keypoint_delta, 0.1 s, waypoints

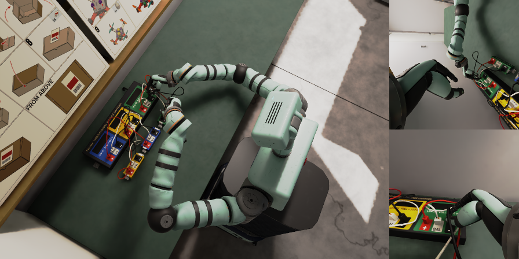R -105 1239 671, -47 72 -51, -73 0 68, 2, tips 12 28 104, 13 48 106, 6 38 53. L -30 1043 504, -57 77 30, -47 0 -88, 10, tips 12 -24 104, 12 -56 106, 6 -37 62. Base. Camera 1333, 7 93 37, 100 -8 0

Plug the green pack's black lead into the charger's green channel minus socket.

R499501500497499502504499496t501508498i501491497 L499500500504500504500500496t500501500i500500500m500500499 B500500500
